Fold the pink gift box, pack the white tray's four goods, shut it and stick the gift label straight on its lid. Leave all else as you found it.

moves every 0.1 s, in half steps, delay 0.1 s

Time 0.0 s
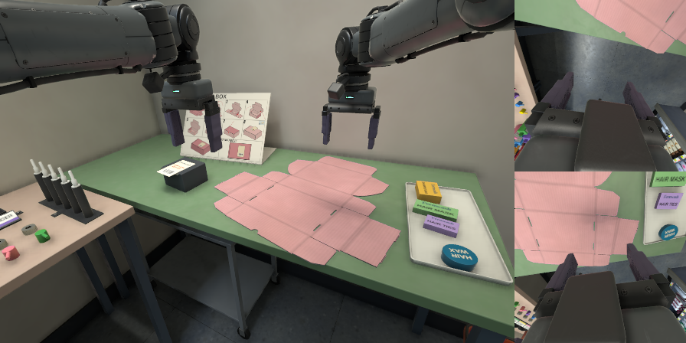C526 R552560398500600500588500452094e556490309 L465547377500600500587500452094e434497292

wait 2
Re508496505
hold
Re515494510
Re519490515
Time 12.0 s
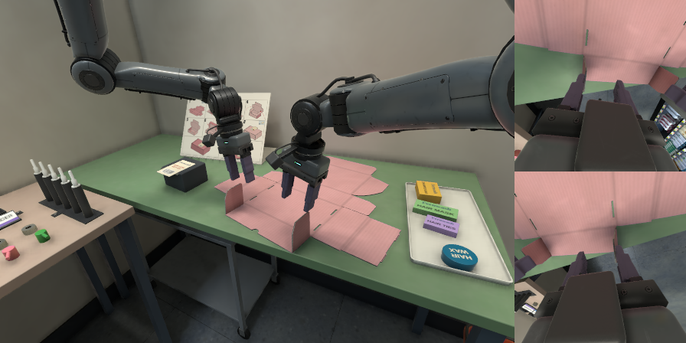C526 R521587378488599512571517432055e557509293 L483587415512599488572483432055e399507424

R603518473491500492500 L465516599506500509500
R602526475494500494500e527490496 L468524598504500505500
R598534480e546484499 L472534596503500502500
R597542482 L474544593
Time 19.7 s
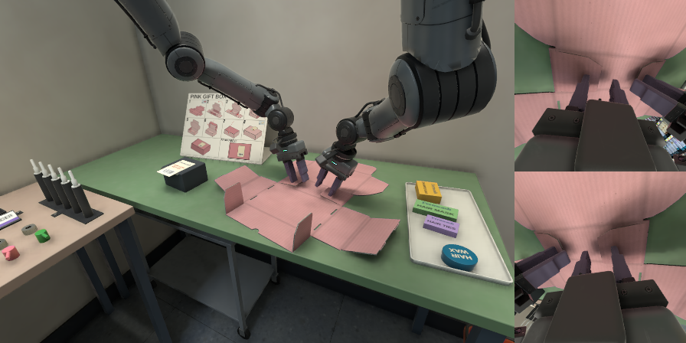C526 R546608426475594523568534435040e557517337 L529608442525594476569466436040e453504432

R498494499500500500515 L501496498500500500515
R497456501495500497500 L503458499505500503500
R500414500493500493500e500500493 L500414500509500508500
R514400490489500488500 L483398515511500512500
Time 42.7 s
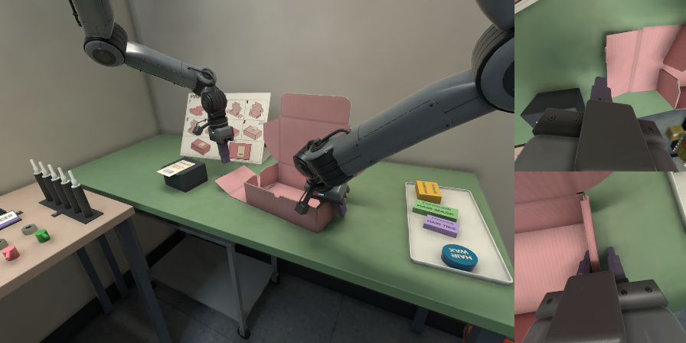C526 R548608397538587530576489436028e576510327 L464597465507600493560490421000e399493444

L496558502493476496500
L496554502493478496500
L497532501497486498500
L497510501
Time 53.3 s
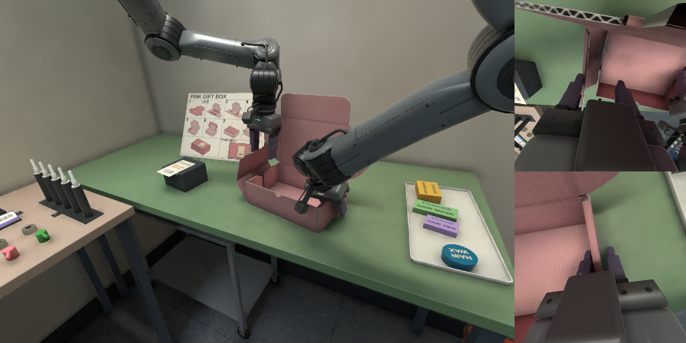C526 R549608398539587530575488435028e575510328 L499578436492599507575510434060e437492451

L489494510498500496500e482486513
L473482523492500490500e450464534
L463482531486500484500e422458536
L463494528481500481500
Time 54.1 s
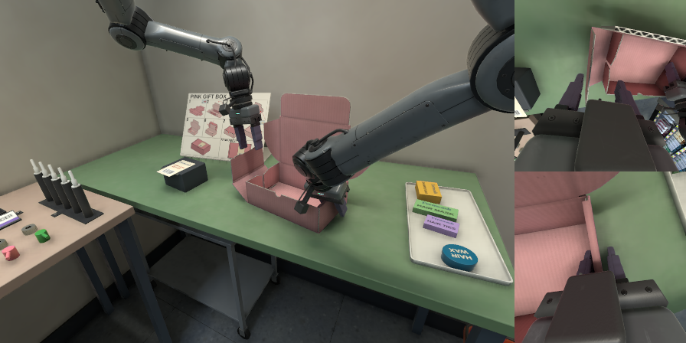C526 R549608398539587530575488435028e575510328 L489576445514598488574482435060e412483457

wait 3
L497500501
hold
L498500499
hold
hold
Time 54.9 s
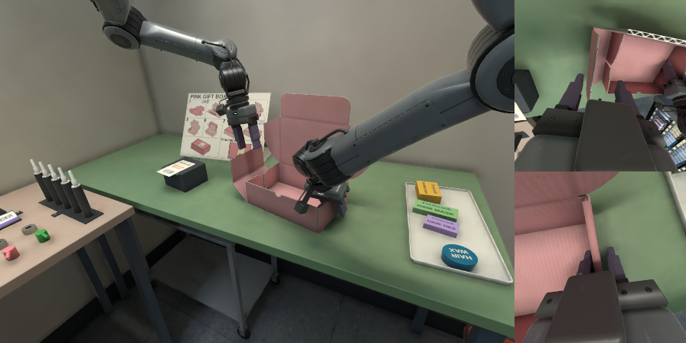C526 R549608398539587530575488435028e575510328 L489576445516598486573479435060e408482457

hold
L469504525494500494500
L443512549487500487500
L437530550486500484500
L456550536488500485500
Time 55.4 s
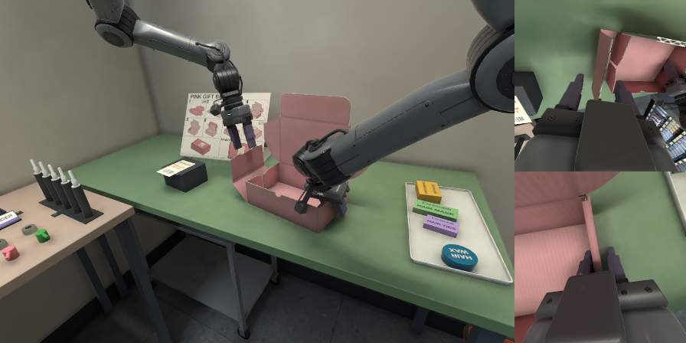C526 R549608398540587529575488435028e575510328 L483577451520596482572473436060e402480456

L474570522490500486500
L490584508491500487500e522530488
L503590495494500491500
L512580489
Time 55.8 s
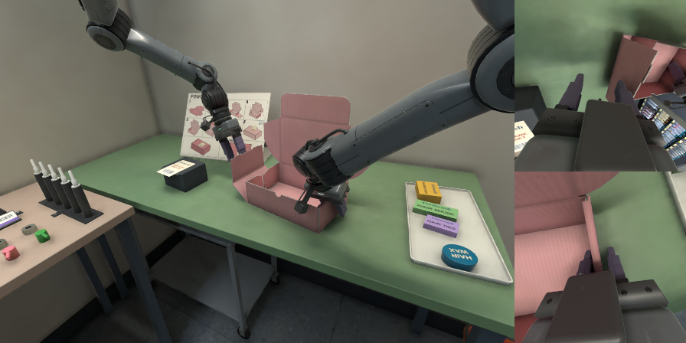C526 R549608398539587530575488435028e575510328 L477592456530592473568460439060e400484453

L523536479
L533492471500500500500
L538474470
L538476467
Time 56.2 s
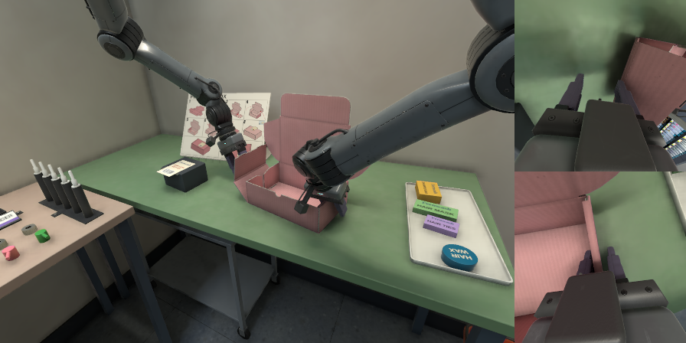C526 R549608398539587530575488434028e575510328 L482600452532591472568458440060e406489450

L530474472
L525470476
L524472477
L528478475
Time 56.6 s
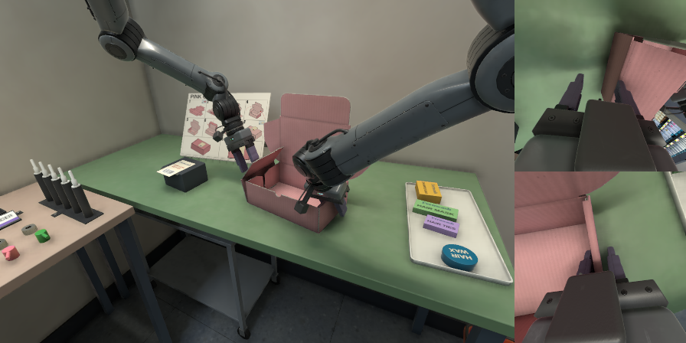C526 R549608398539587530575488435028e575510328 L489594445532591472568458440060e407489450

L532486473e517502504
L532494473
L531498475
L531502475
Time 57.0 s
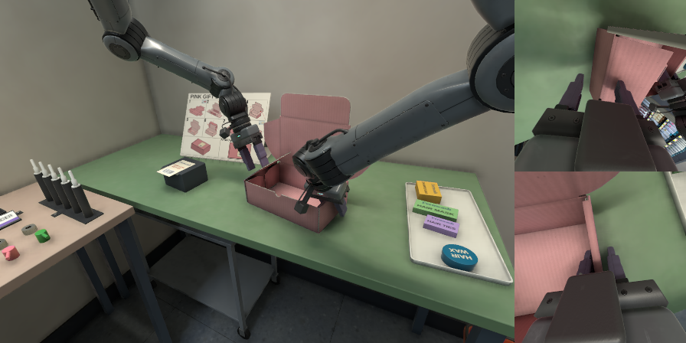C526 R549608398539587530575488435028e575510328 L496591439532591472568458440060e410490451

L524510482504496498500
L518518487506494494500
L507514493505498496500
hold
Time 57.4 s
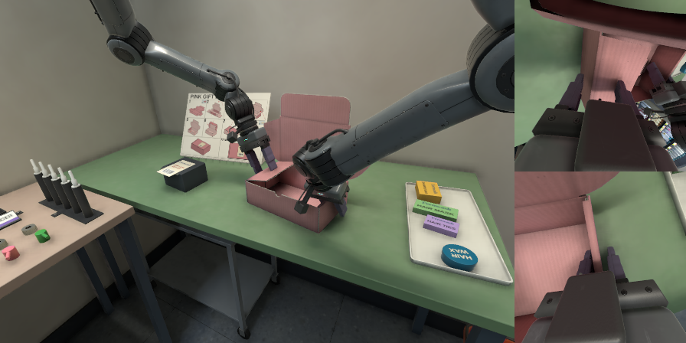C526 R549608398539587530575488435028e575510328 L501593435534591475568458440060e412493448

hold
hold
L499518509514494497500
L500532512527490498468
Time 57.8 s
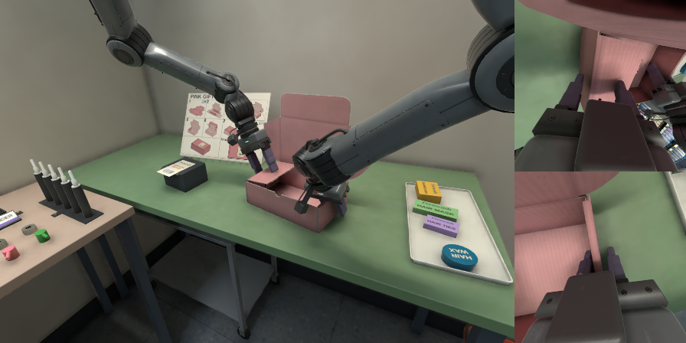C526 R549608398539587530575488435028e575510328 L502594434535590475568458440060e412494448

L502532504532490502500
L511526502534492506500
L506526506535494508500
L501526510534496506500
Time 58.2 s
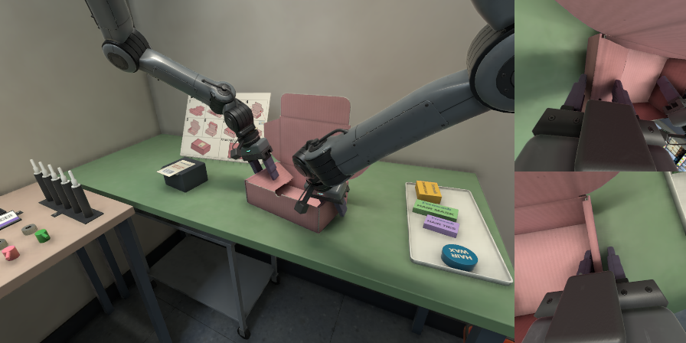C526 R549608398539587530575488435028e575510328 L503600436535594499572472436043e411497444

L506528506532496502500e519516489
L502528508532498502500e524514492
L492522516531500503500e522510495
L484514521526500505500
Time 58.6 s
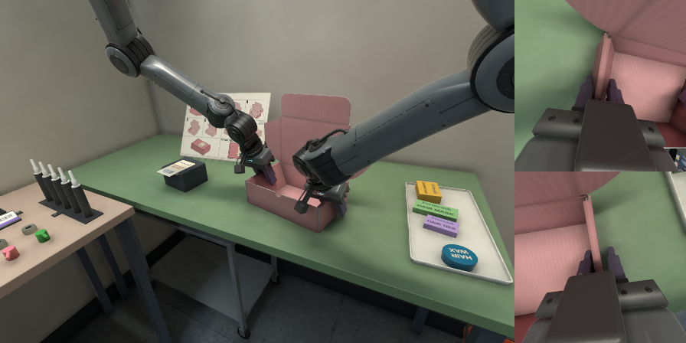C526 R549608398539587530575489435028e575510328 L503604438531592525575492434028e415500441

R496500502500500500500 L496500502500500500500
hold
hold
R503502499
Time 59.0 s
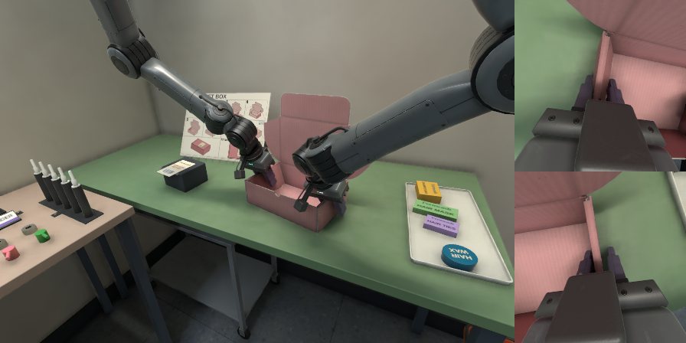C526 R548608399538588529575489435028e575510327 L503605439531590529575496433029e415501441

hold
L501500498
R504508498502500497500 L502502497497500501500
R509516497503500495500 L506504494493500500500
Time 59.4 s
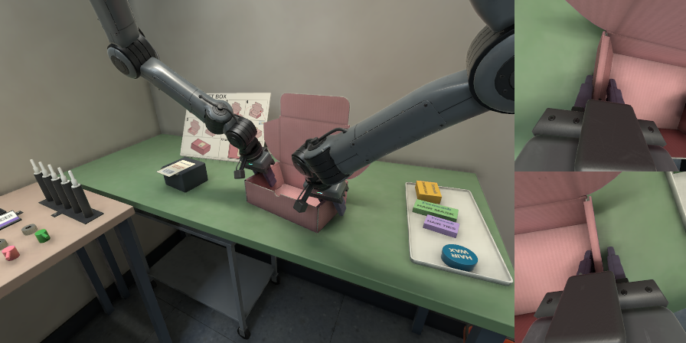C526 R548608399539587529575489435028e575510328 L503605439531590529574496433029e415501441

R510520495503500495500 L503504499503500502500
L494506510518500505500
L489506514520498506500
R510518495503500495500 L487506513511498505500
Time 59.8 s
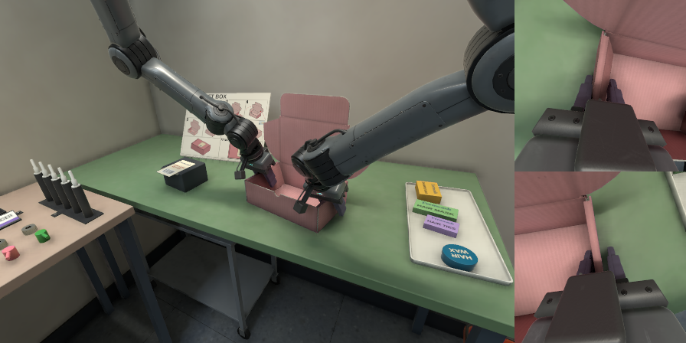C526 R548608399540587530575488434028e574510328 L503605439530590533574499433030e417501440

hold
L490506512505498503496
hold
hold
L489506514
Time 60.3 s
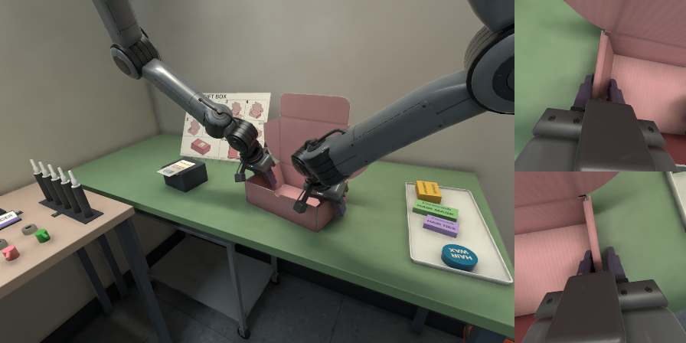C526 R548608399540587529574488434028e574510328 L503605439530588536575502433031e417501440

L482506521513500509500
L476504530520500513500
L472508532519500512500
L471514534
